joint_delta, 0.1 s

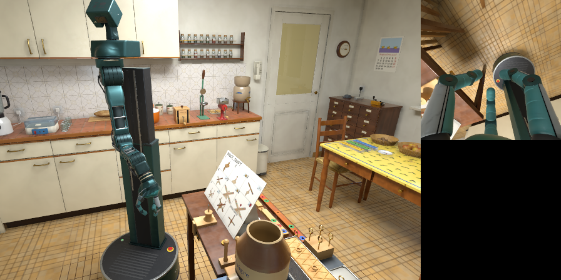R joints -45 9 87 14 -58 158, 363 313 903, 1 0 -100, -44 -90 -1, 38, tips 0 -27 152, 23 14 152, -23 14 152. Torso joints 836. Base. Camera 1252 801 1599, -92 -22 -34, -23 97 0

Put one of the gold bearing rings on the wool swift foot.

R498500500499501502501t500500499i500500500m500499500 B555503557
